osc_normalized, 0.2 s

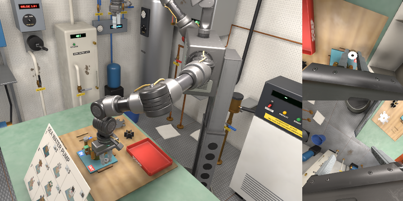R 572 -240 544, 0 0 -100, 0 100 0, 110. L 457 524 116, 0 -1 -100, 71 71 0, 25. Base. Camera 236 1295 909, 4 -86 -51, -99 -9 7

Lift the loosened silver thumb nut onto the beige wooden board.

[0.000, 0.000, 0.000, 0.000, 0.000, 0.000, -1.00, -0.085, 0.067, -0.193, -0.003, 0.002, -0.555, 1.00, 0.000, 0.000, 0.000]
